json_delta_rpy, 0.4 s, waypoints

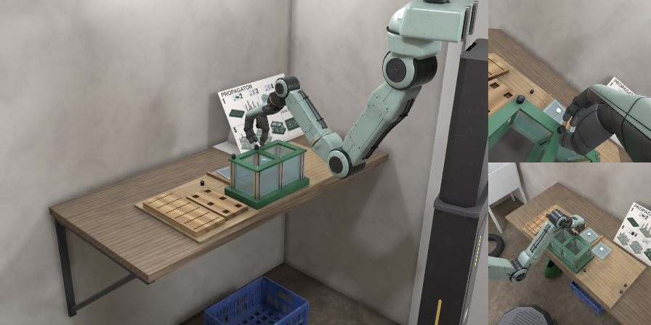R 662 -192 1059, 0 -2 -100, 97 -26 0, 23, tips 19 35 149, 31 77 150, 8 77 150, -13 49 79. Base. Camera -345 1640 1913, 46 -79 -41, -86 -50 0

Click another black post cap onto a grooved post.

{"arm": {"position": {"x": -43.1, "y": -55.9, "z": 27.8}, "rotation": {"roll": 0.3, "pitch": 0.1, "yaw": -1.2}, "thumb": {"thumb_x": -0.1, "thumb_y": 0.3, "thumb_z": 0.1}, "index": {"index_x": 0.0, "index_y": 0.1, "index_z": 0.0}, "middle": {"middle_x": 0.0, "middle_y": 0.2, "middle_z": 0.1}, "ring": {"ring_x": 0.0, "ring_y": 0.1, "ring_z": 0.0}}}
